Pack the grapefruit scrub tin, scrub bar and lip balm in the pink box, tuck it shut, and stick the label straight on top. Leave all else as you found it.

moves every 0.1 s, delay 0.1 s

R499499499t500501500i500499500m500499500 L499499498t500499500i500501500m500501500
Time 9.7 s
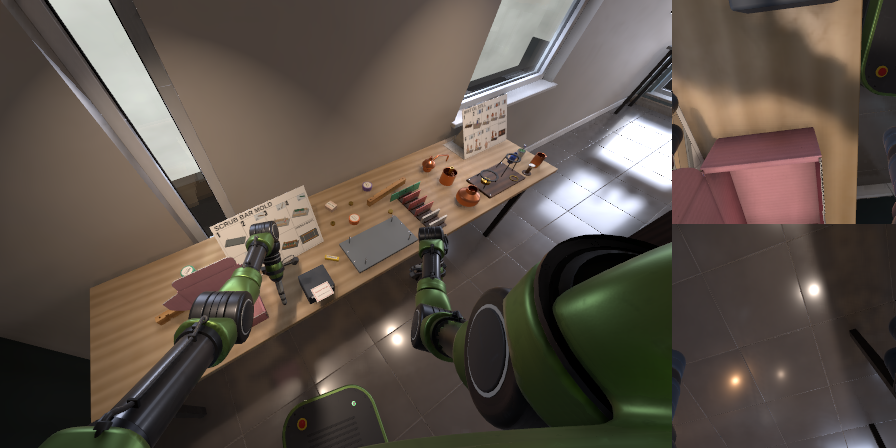C552 R585729354500600500469500595126t500425646i512574647m488574647e558651290 L448721352500600500531500405126t500575645i512426647m488426647e444629290

R499497499503502499500t500509500i500491500m500491500 L499498497503498500500t500491500i500509500m500509500
R499494501508504498500t500512500i500488500m500488500 L499496494508495499500t500492502i500504501m500504501
R499492501512506497500t500511500i500489500m500489500 L499494490513493499500t500483504i500513503m500513503
R499491501514508497500t500504501i500498501m500498501 L499493488515492498500t500497499i500504499m500504499
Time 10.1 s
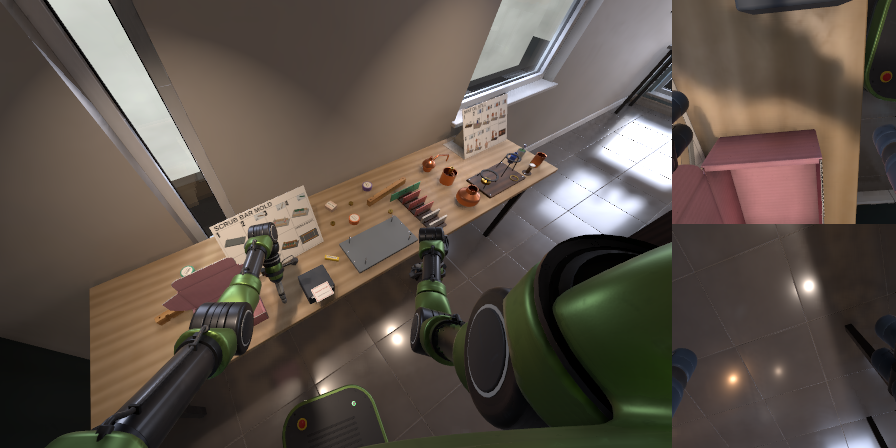C552 R585728355501600505472495596111t500435646i512563647m488563647e558652288 L448721351500600505534505406119t500567647i512432647m488432647e444633285

R499489502517511496500t500501500i500499500m500499500 L499490485517489498500i500502499m500502499
R499484507522518495500t500507501i500494501m500494501 L499486479520484496500t500503497i500499498m500499498
R498478511525525495500t500523501i500482501m500482501 L499478471521478493500t500492501i500506501m500506501
R497472515525533497500t500498499i500502499m500502499 L498467459518472488500t500499500i500500499m500500499
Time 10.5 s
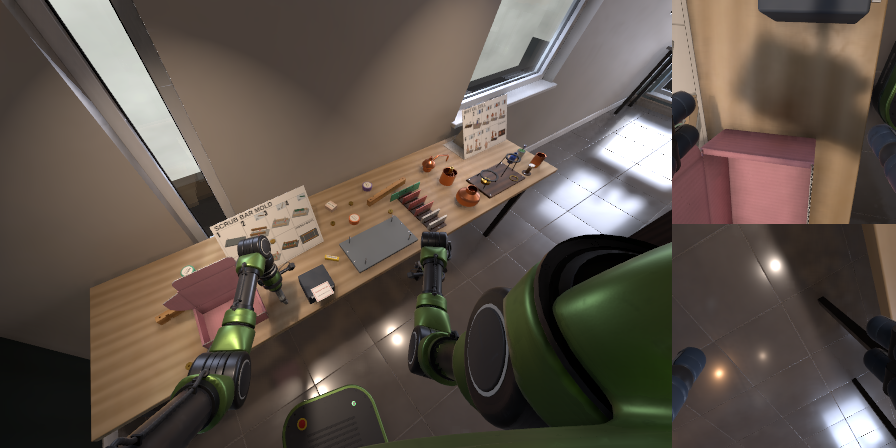C552 R585724358509596526487475596100t500441647i512558648m488558648e555655279 L448717347501596526548523416110t500564646i512437647m488437647e443647265

R497468518523538500500t500494498i500504498m500504498 L498457449513469483500i500500499m500500499
R497465521520542503500 L497452442508469481500i500498499m500498499
R498463522518543506500 L497451441505471481500
R498461524516543509500i500501500m500501500 L498451442503474483500
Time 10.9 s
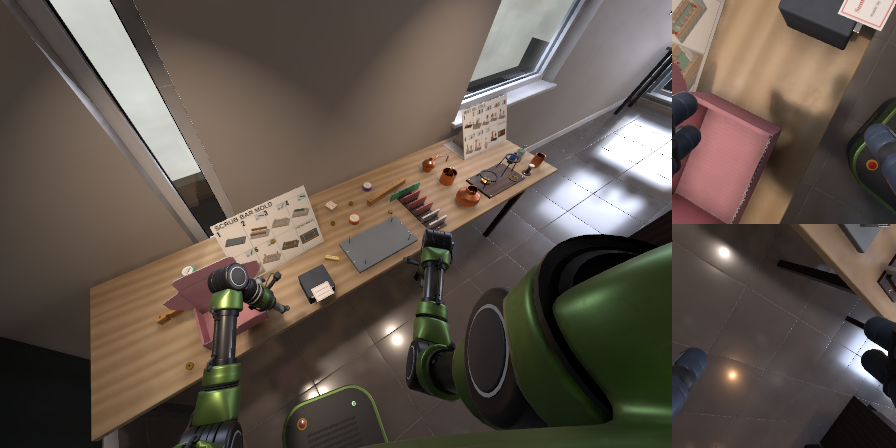C552 R585713366526586543529450582101t500440646i512559647m488559647e554656272 L448702331505591542579522443108t500563646i512438646m488438646e443656236

R499461525515543512500 L499451442502476484500
R499461525514543514500 L499451442501477486500
R500462524512543516500 L499452444501478487500
R500462523510542518500 L499458451501480489500
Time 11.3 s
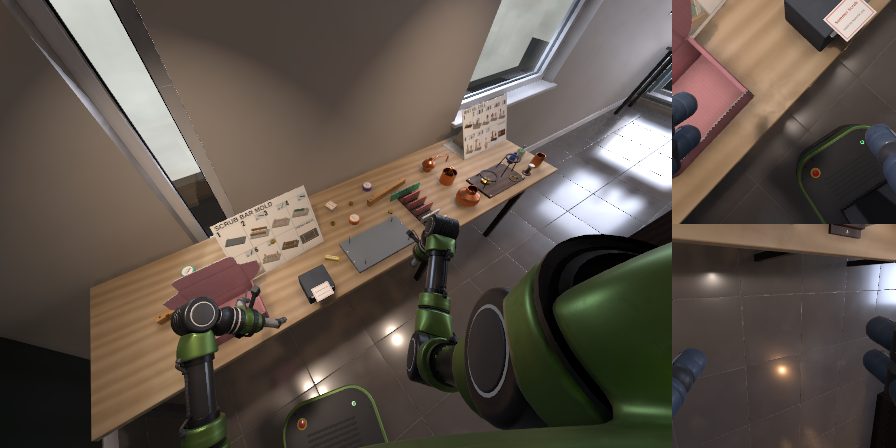C552 R585699375537583541571446545103t500440645i512560647m488560647e554655276 L447685311509588547595507469108t500563646i512438646m488438646e448656212

R500462523508542520500 L499468462502483492500
R500463522506541522500 L499481477501489495500
R500465522504540524500 L500492490501495498500
R500467521501538526500
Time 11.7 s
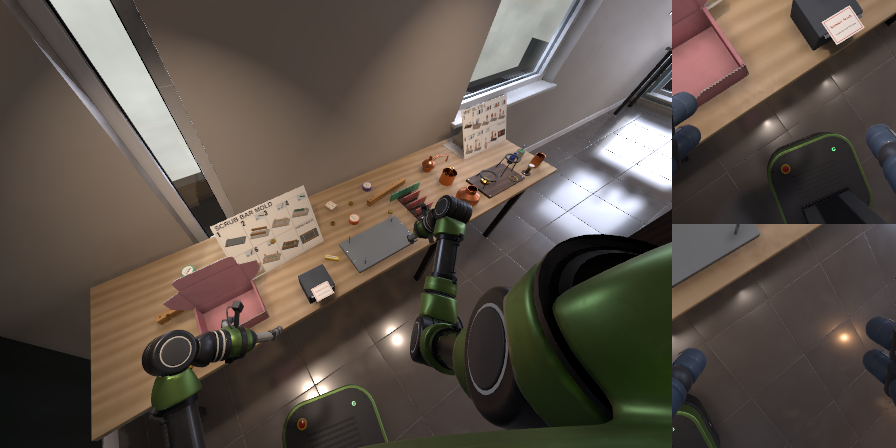C552 R584686383534589530594465497103t500440645i512559647m488559647e557653285 L447674299508586550599498487108t500563646i512438646m488438646e456652198

R501468520499536527500
R501472517498531525500
R501478512498524520500
R500487505499514512500
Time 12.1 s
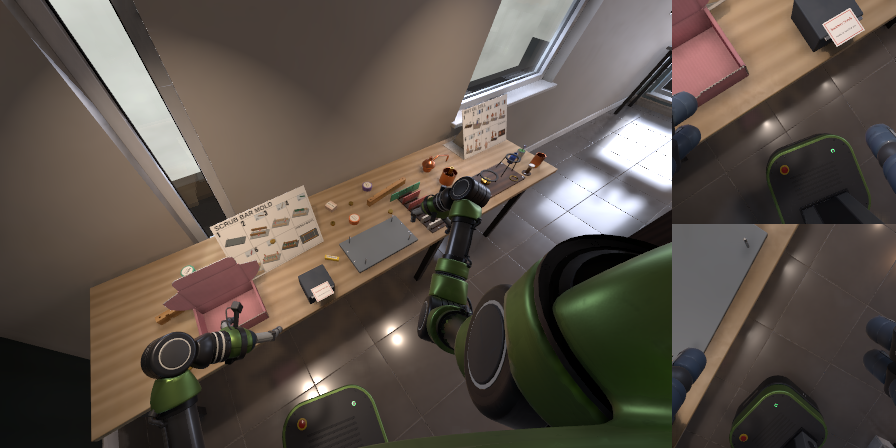C552 R584676389515597518590494458103t500440645i512559647m488559647e563649294 L447674299508586550599498488108t500563646i512438646m488438646e456652196

hold
L499500498
hold
hold
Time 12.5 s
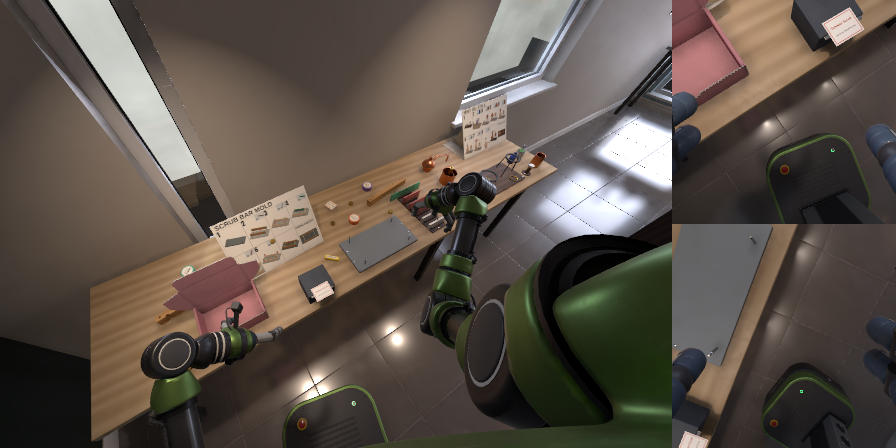C552 R584674391509598516587500450103t500440645i512559647m488559647e564648297 L447674299508586550599498488108t500563646i512438646m488438646e456652196

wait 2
R500498498 L499499498
R499498497 L499499497
hold
R499499498 L499500498
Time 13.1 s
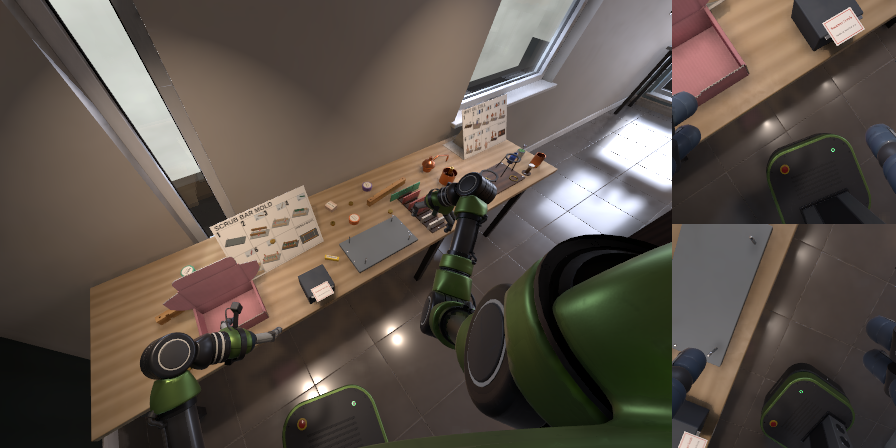C552 R584674390509598517587500450103t500440645i512559647m488559647e564648296 L447674298508586550599498488108t500563646i512438646m488438646e456652196

hold
hold
hold
B504500502
B512500507
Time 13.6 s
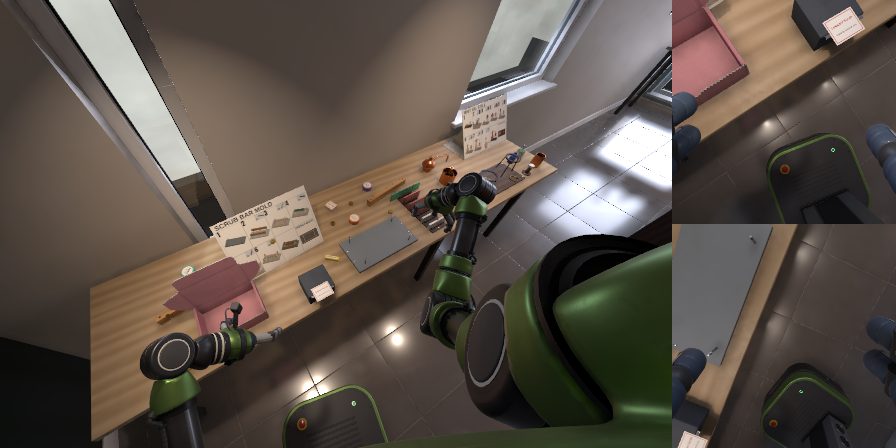C552 R584674390509598517587500450103t500440645i512559647m488559647e564648296 L447674298508586550599498488108t500563646i512438646m488438646e456652196

B524500514
B535500521
B544500526
B550501530
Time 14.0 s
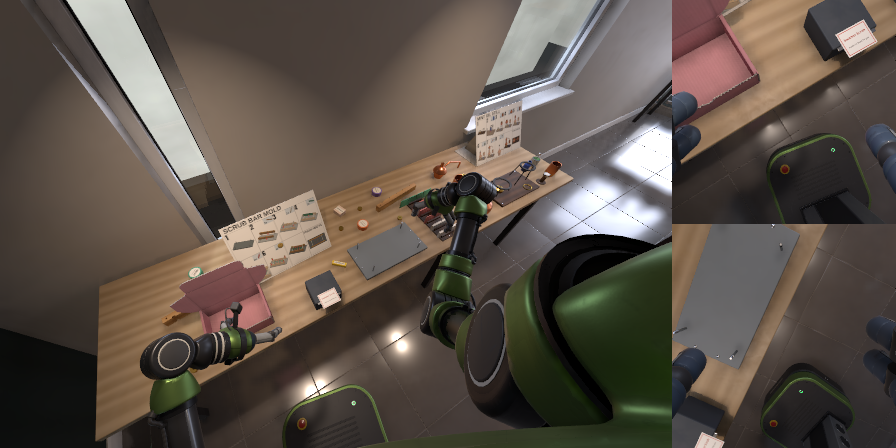C552 R584673392509598517587501450103t500440645i512559647m488559647e565648296 L446674299507586551599499488108t500563646i512438646m488438646e456652197

B554501532
B556501533
B554501532
B550501530
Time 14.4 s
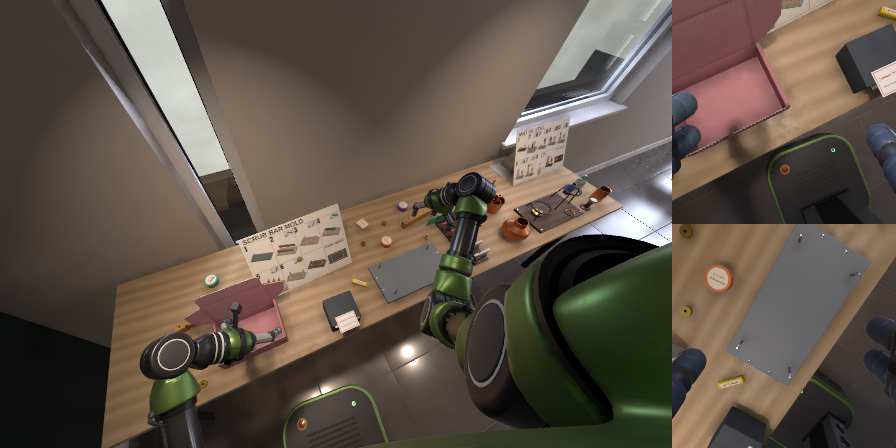C552 R584674390509598516587500450103t500440645i512559647m488559647e566648292 L447674298508586550599498488108t500563646i512438646m488438646e457652193

B544500527
B536500522
B526500516
B515500509
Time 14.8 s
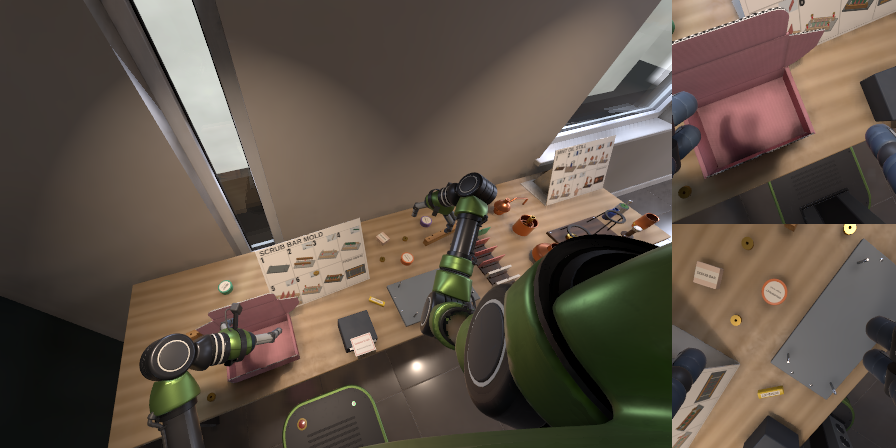C552 R584674389510598516587500450103t500440645i512559647m488559647e566648293 L447674297508586550599498488108t500563646i512438646m488438646e457652193

hold
hold
hold
hold
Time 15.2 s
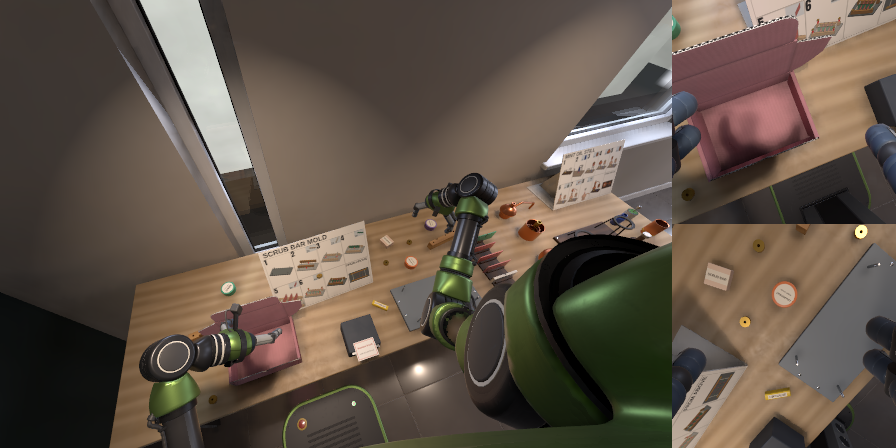C552 R584674390509598517587500450103t500440645i512559647m488559647e564648296 L447674298508586550599498488108t500563646i512438646m488438646e457652195

hold
hold
hold
hold
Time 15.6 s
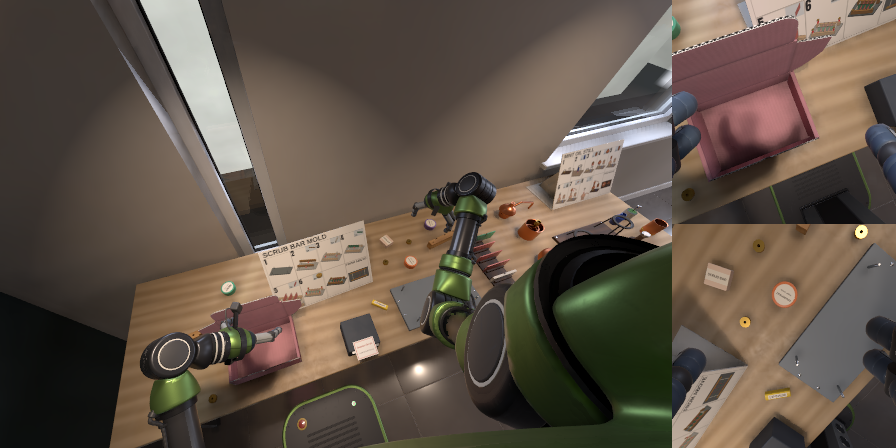C552 R584674390509598516587500450103t500440645i512559647m488559647e565648296 L447674298508586550599498488108t500563646i512438646m488438646e456652196

hold
hold
hold
hold
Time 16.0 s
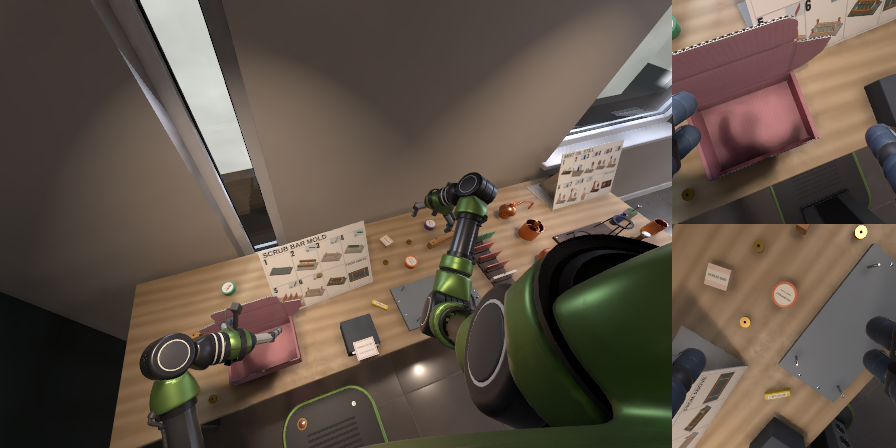C552 R584674390509598517587500450103t500440645i512559647m488559647e564648297 L447674298508586550599498488108t500563646i512438646m488438646e456652196

R499500500 L499501500
R499504499e500504500 L499504499e500505500
R500509498e500511500 L500510498e500511500
R500516498e500518500 L500516498e500518500
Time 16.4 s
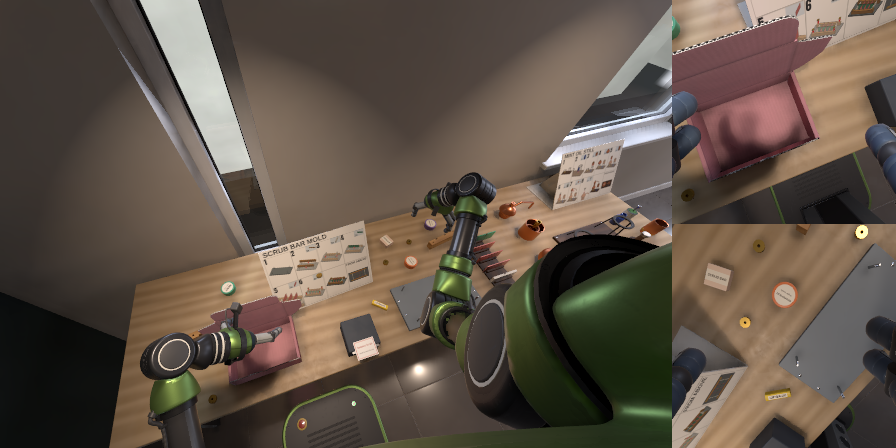C552 R584674390509598516587500450103t500440645i512559647m488559647e565647296 L447675298508586550599498488108t500563646i512438646m488438646e456652196

R500521498e500522500 L500522498e500523500
R499527499e500525499 L499528499e500525500
R499530499e499526499 L499531499e500525499
R499528499e499526499 L499529499e500525499
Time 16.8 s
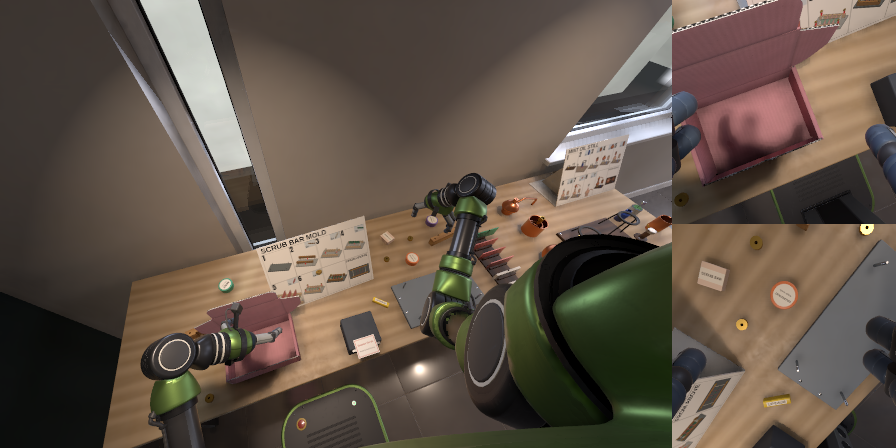C552 R584675390509598517587500450103t500440645i512559647m488559647e564647296 L447675298508586550599498488108t500563646i512438646m488438646e456651196

R500525499e500525500 L500526498e500525500
R500524499e500525500 L500525498e500526500
R500524498e500526500 L500525498e500526500
R499525499e500526500 L499525499e500526501
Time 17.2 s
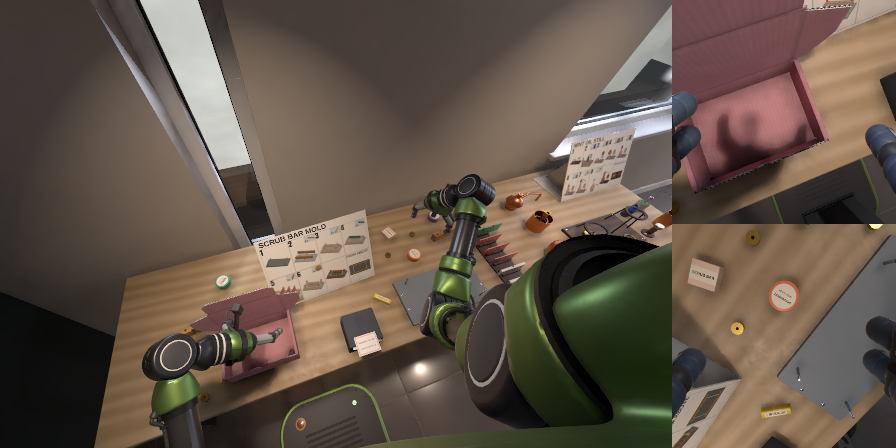C552 R584676390509598516587500450103t500440645i512559647m488559647e564647296 L447676298508586550599498488108t500563646i512438646m488438646e457651195

R499525499e500526500 L499526499e500526501
R499524499e500525501 L499525499e500526501
R500524499e500525500 L500525499e500526500
R500524499e500525500 L500524499e500525500
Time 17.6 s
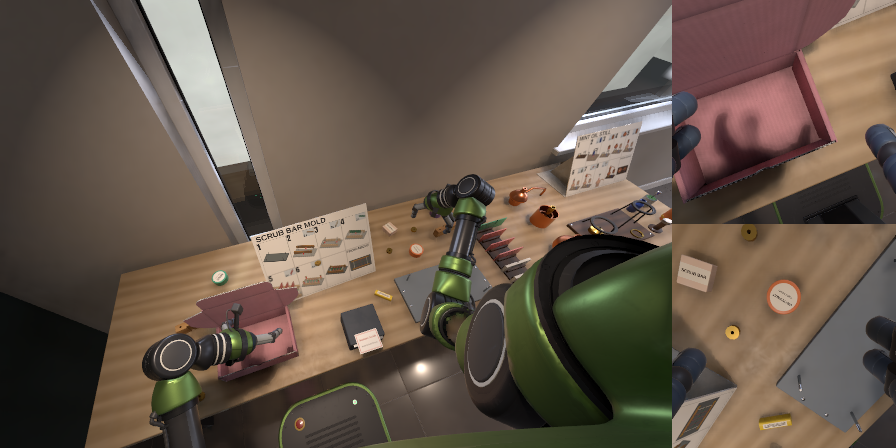C552 R584676390509598516587500450103t500440645i512559647m488559647e564647296 L447676298508586550599498488108t500563646i512438646m488438646e457651196

R500524499e500525500 L500524499e500525500
R499523498e500525500 L499524498e500525501
R499524498e500525500 L499525498e500526501
R499523499e500526500 L499524499e500526501
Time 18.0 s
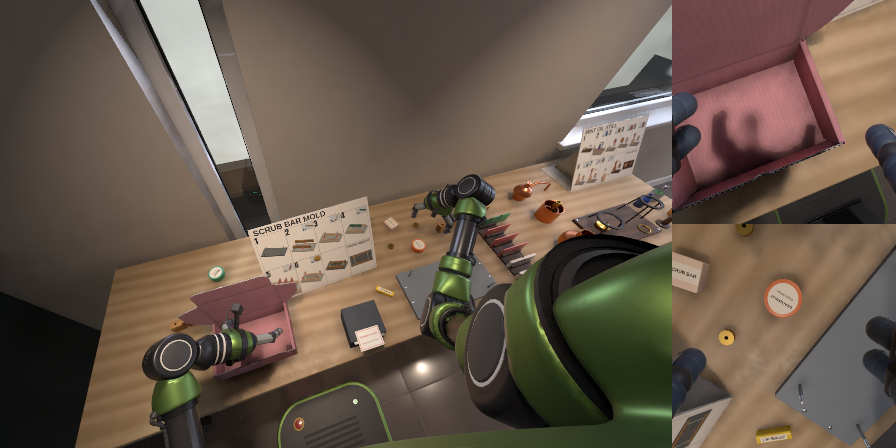C552 R584676390509598517587500450103t500440645i512559647m488559647e564647296 L447676298508586550599498488108t500563646i512438646m488438646e457651196

R500524499e500525501 L500525499e500526501
R500524499e500525501 L500524499e499526501
R500522499e500525501 L500522499e499526501
R499517499e501523502 L500517499e499525502
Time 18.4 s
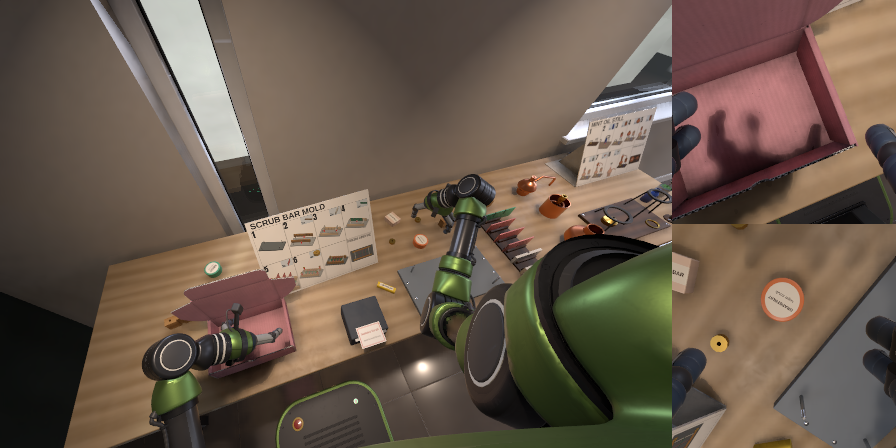C552 R584675390509598517587500450103t500440645i512559647m488559647e564647296 L447676298508586550599498488108t500563646i512438646m488438646e457651196

R499509499e501516502 L499511499e499518502
hold
hold
hold
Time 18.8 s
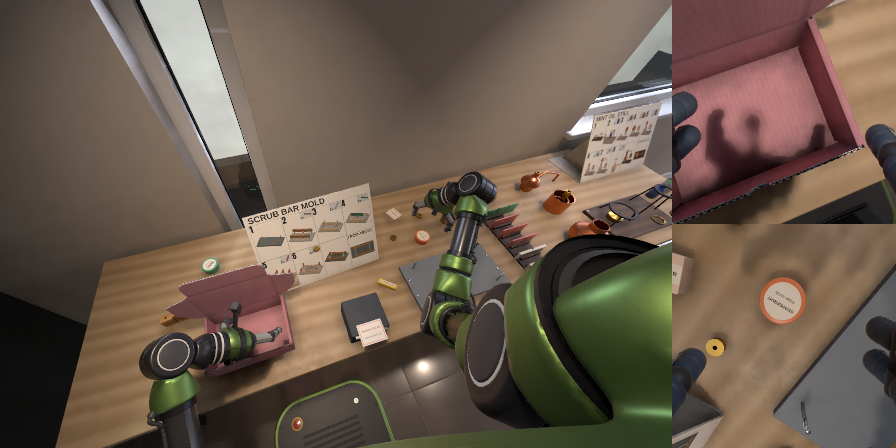C552 R584673390509598517587500450103t500440645i512559647m488559647e565648297 L447674298508586550599498488108t500563646i512438646m488438646e456652196

R500518501 L516501506498501500500
R501535504 L534502514497503501500
R502553507500499500500 L552503522495505502500
R503557508 L561503526494506502500
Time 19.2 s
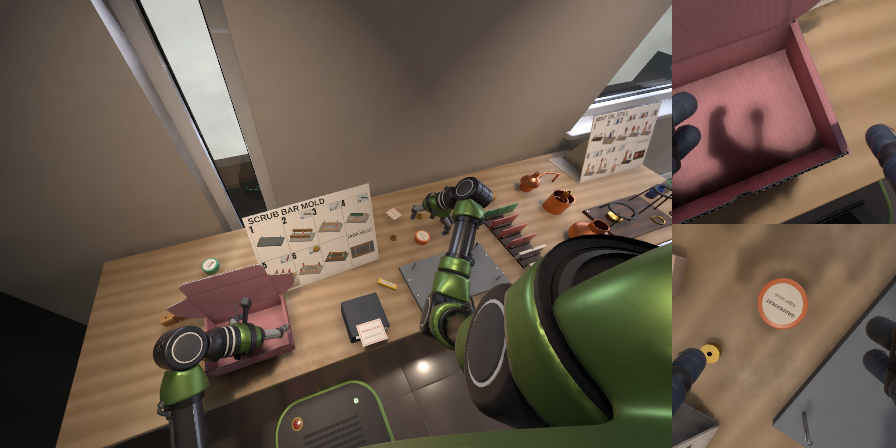C552 R584681392509598516587500450103t500440645i512559647m488559647e564648296 L454675302508588548599499486108t500563646i512438646m488438646e453653197

R503549507 L566503529494506502500
R503535505 L568503529494506501500
R502518502 L569504529494505501500
L569504529495505501500
